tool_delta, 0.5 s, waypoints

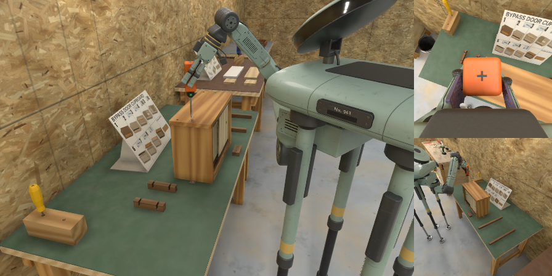R -74 276 1051, -57 82 -4, -6 0 100, 41. Base. Camera 731, -1 45 89, 100 2 0

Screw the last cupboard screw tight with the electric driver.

R495500504501497501479 B500499500
